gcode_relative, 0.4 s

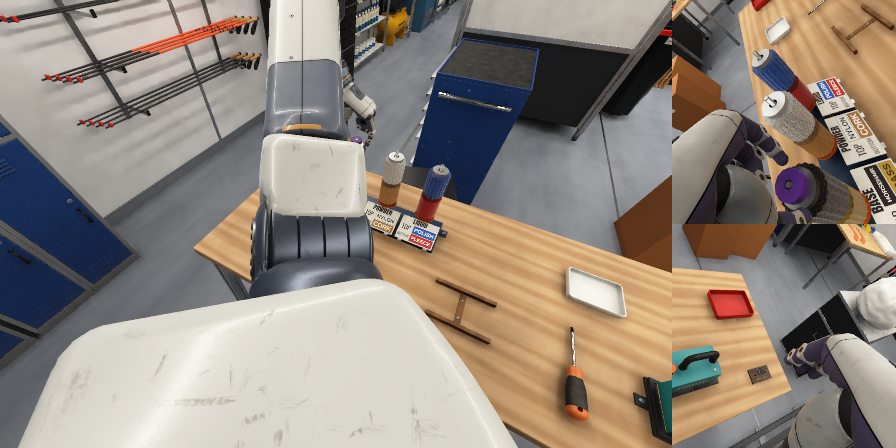R 611 -134 455, 0 0 -100, 100 0 0, 96, tips 15 -12 123, 21 106 124, 4 106 125, -13 107 122, -28 104 102. L 254 717 235, 0 0 -100, -81 58 0, 28, tips 16 -17 124, 16 -77 125, 7 -44 67, -10 -42 59, -22 -41 53. Base. Head 79 49. Camera 66 77 648, 13 64 -76, 98 -20 0

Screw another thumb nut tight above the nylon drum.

T2 G91 G1 X0.1 Y0.5 Z-0.1 A0.1 B-0.2 C43.1 S31.1
T2 M100 (thumb) -1.0 -0.6 0.0
T2 M100 (middle) 0.0 1.4 4.1
T2 M100 (ring) 0.1 1.6 3.2
T2 M100 (little) 0.2 0.4 3.0
